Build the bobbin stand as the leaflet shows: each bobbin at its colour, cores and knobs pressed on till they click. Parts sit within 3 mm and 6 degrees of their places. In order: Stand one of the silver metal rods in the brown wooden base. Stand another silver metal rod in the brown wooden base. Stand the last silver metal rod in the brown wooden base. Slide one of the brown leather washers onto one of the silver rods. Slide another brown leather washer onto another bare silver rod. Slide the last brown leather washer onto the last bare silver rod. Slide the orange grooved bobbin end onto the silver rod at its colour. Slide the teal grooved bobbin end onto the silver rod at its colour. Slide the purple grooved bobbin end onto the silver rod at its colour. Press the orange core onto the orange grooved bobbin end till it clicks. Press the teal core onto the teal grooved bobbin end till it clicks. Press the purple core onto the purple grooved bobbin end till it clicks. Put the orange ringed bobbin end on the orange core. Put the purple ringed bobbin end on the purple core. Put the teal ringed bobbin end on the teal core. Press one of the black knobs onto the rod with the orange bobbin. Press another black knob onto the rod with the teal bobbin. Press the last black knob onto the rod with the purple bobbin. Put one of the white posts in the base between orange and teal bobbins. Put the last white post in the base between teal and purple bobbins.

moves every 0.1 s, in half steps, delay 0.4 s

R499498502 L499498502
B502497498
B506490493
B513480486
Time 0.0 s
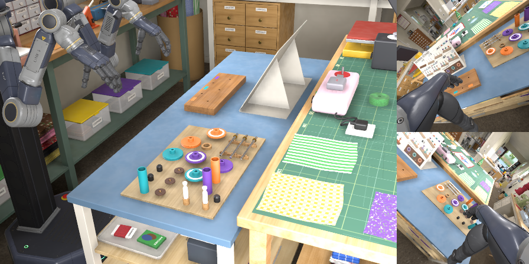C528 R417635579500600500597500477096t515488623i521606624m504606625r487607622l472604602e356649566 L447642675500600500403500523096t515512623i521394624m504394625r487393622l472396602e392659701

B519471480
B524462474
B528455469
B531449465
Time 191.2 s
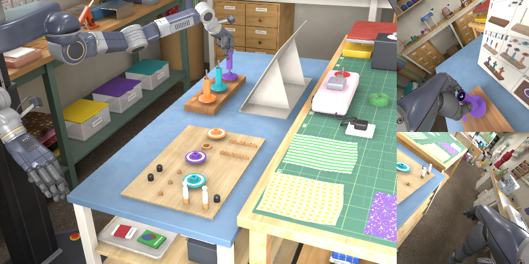C528 R401657479500600500586500448096t515488623i521606624m504606625r487607622l472604602e338671485 L523665722511599489447496415010t522472624i515437625m507455563r490457556l478458551e428631684

L498506498
L498506500504500498500
L498506498504500498500
L496506498504500498500
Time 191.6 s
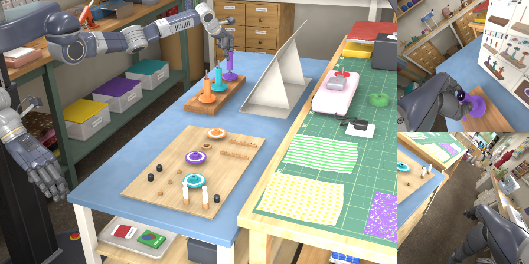C528 R401657479500600500586500448096t515488623i521606624m504606625r487607622l472604602e338671485 L523667722511599491447498415010t523471624i515437625m507455563r490457556l478458551e428632684

L498506500504500498500
L498508500
L498510498502500498500
L496512498t498476492
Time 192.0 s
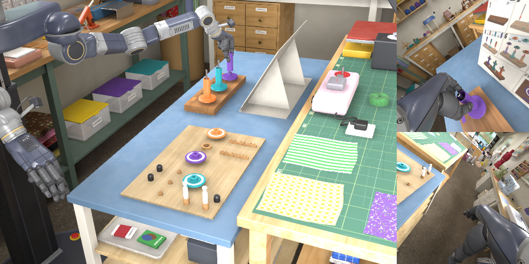C528 R401657479500600500586500448096t515488623i521606624m504606625r487607622l472604602e338671485 L523668722512599493447500415010t523471624i515437625m507455563r490457556l478458551e427634684

L496514500
L496518502
L496524502
L496530502
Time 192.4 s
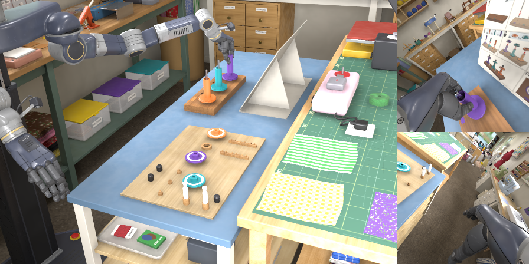C528 R401657479500600500586500448096t515488623i521606624m504606625r487607622l472604602e338671485 L523671722513599495447503415010t523471624i515437625m507455563r490457556l478458551e426636685

L496534504
L494534504t495476492i504523491
hold
L498514504
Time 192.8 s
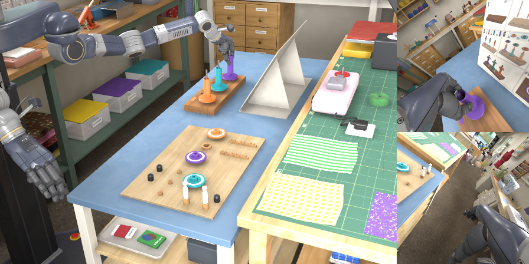C528 R400657479500600501586500448096t515488623i521606624m504606625r487607622l472604602e338671486 L524671722515599496447505415010t523471624i515438625m507455563r490457556l478458551e426636684

L496506502
L496502502e502492502
L496496502
L496492502
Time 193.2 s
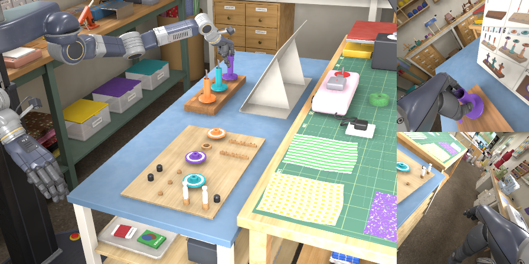C528 R401657479500600500586500448096t515488623i521606624m504606625r487607622l472604602e338671486 L523674722514599496447504415010t522471624i515438625m507455563r490457556l478458551e426637684

L496488500t498475491
hold
Lt500475491
hold
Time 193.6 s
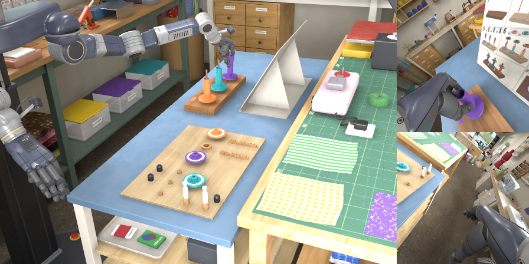C528 R401657479500600500586500448096t515488623i521606624m504606625r487607622l472604602e338671485 L523673722513599495447503415011t520472625i515437625m507455563r490457556l478458551e426636685

hold
L498490500t501475491
L496484500
L496482500
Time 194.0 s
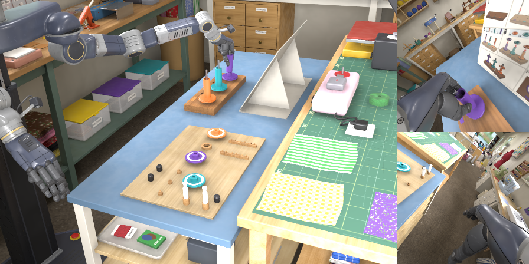C528 R401657479500600500586500448096t515488623i521606624m504606625r487607622l472604602e338671485 L523672722513599495447503415011t520472624i515437625m507455563r490457556l478458551e426636685

L496484500
L498488500
hold
Lt501475491
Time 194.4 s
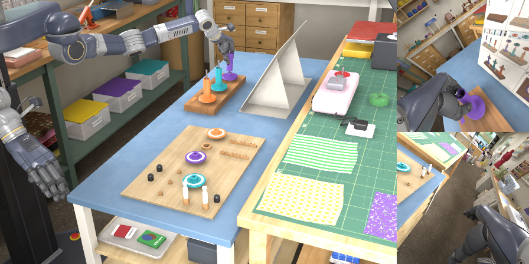C528 R401657479500600500586500448096t515488623i521606624m504606625r487607622l472604602e338671485 L523670722513599495447503415010t521472624i515437625m507455563r490457556l478458551e426635685

hold
hold
hold
L496498500
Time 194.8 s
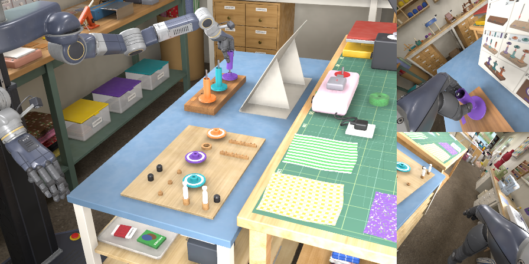C528 R401657479500600500586500448096t515488623i521606624m504606625r487607622l472604602e338671485 L523669722513599495447503415010t521472624i515437625m507455563r490457556l478458551e426634685

hold
hold
L496496500
hold
hold
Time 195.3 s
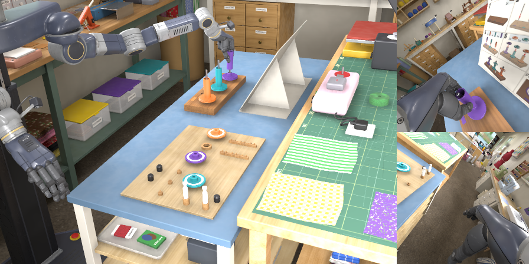C528 R401657479500600500586500448096t515488623i521606624m504606625r487607622l472604602e338671485 L523669722513599495447503415010t522471624i515437625m507455563r490457556l478458551e426634685

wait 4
Lt501475491i504523491
L498500500t501472489i504525489
L496504500500500498500i505526489
L496506500500500496500i501528487
L494506500498500496500t505471489i495531485
L496506500498500496500i504528488
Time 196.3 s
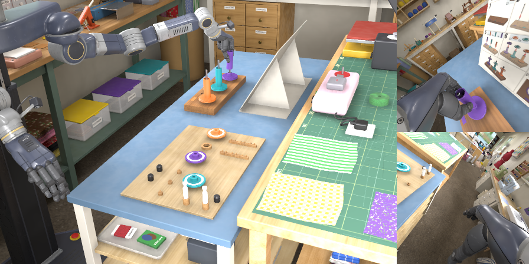C528 R401657479500600500586500448096t515488623i521606624m504606625r487607622l472604602e338671485 L523669723513599495447503415010t523471624i520437626m507455563r490457556l478458551e426634685

L496506500498500496500
L496506500498500496500t497473490i505526489
L496506500498500496500
L496508500500500496500t494474490
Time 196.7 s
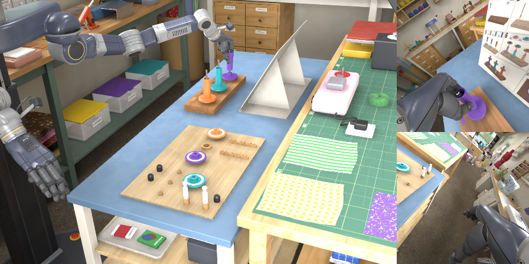C528 R401657479500600500586500448096t515488623i521606624m504606625r487607622l472604602e338671485 L523670723516599494448504415009t527470624i515438625m507455562r490457556l478458551e424636686

L496510498
L496512498500500498500
L498514500
L496518500t493474490
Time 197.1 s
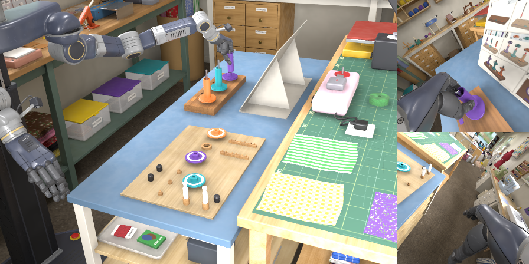C528 R401657479500600500586500448096t515488623i521606624m504606625r487607622l472604602e338671485 L523672723519598494448505415008t528469624i515437625m507455562r490457556l478458551e423638686

L496524500
L496530502
L496536502
L496538504t491474490i505527488
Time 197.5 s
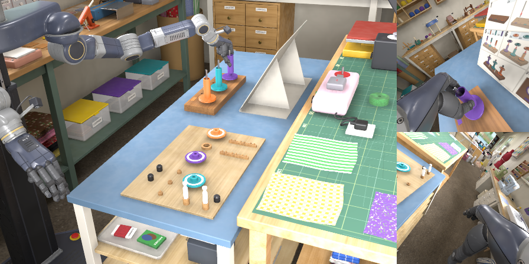C528 R401657479500600500586500448096t515488623i521606624m504606625r487607622l472604602e338671485 L523674722520598494448506415008t528469624i515437625m507455562r490457556l478458551e422640686

hold
L494532504
L494526504
L496520504
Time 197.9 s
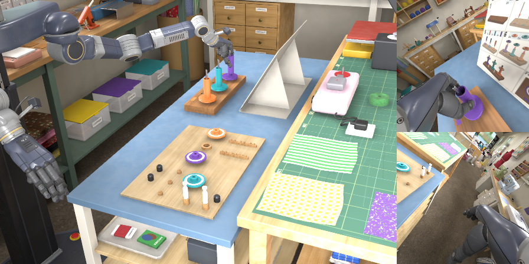C528 R400657478500600501586500448096t515488623i521606624m504606625r487607622l472604602e338671486 L523674722522597495447507415008t528469623i515437625m507455562r490457556l478458551e422641686

L496516504
L496510504
L496506504
L496504504
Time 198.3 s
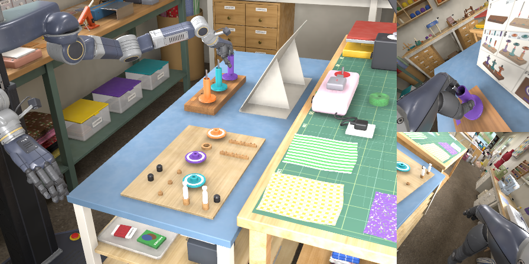C528 R400658479500600501586500448096t515488623i521606624m504606625r487607622l472604602e338671485 L523674722521598494448507415008t528469624i516437625m507455562r490457556l478458551e422641686

L496504502
hold
hold
L496500502
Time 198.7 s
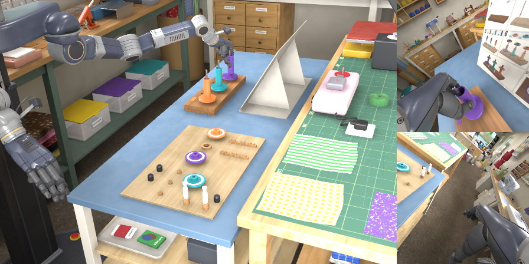C528 R401657479500600500586500448096t515488623i521606624m504606625r487607622l472604602e338671485 L523674722520598494448506415009t526470624i516437625m507455562r490457556l478458551e423640686

L494494502498500502500t496473490e500490504
L494490502
L496488500
L498490498
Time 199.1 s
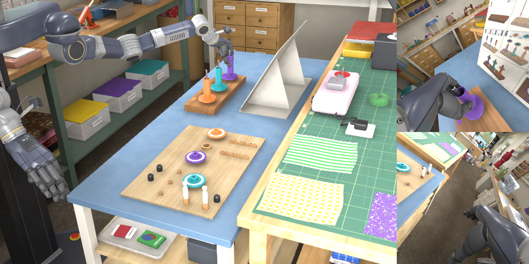C528 R401657479500600500586500448096t515488623i521606624m504606625r487607622l472604602e338671485 L523674722520598494448505415009t525470624i516437625m507455562r490457556l478458551e423640686

Lt499472489
L496496500
hold
hold
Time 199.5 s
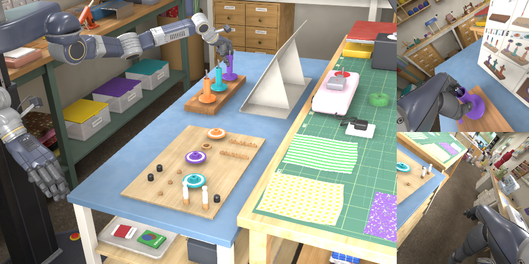C528 R401657479500600500586500448096t515488623i521606624m504606625r487607622l472604602e338671485 L522672723519598493448504415010t523470624i516437625m507455562r490457556l478458551e422638687

Lt500472489i504527489
hold
hold
hold
L498502500498500496500
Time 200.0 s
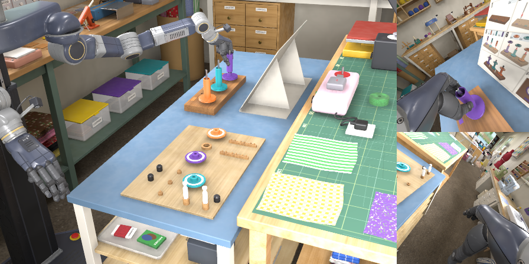C528 R401657479500600500586500448096t515488623i521606624m504606625r487607622l472604602e338671485 L522672723519598493448504415010t523470624i516437625m507455562r490457556l478458551e422638687

L496506500498500494500t501472489
L496510500498500496500
L496512498
L498514498
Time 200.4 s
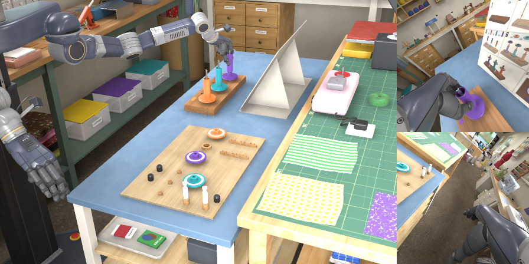C528 R401657479500600500586500448096t515488623i521606624m504606625r487607622l472604602e338671485 L522673723520598492448504415009t524470624i517436626m507455562r490457556l478458551e422639687

L496520498
L496526498t497474490
L496530500
L496536502
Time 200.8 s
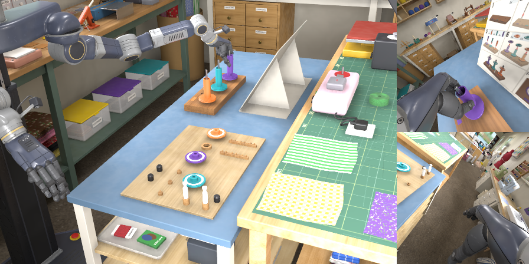C528 R401657479500600500586500448096t515488623i521606624m504606625r487607622l472604602e338671485 L522674723522597492448505415008t528469624i517436625m507455562r490457556l478458551e421641687

L496540502
L496540502t489475491i504528488
L498526500
L496510500
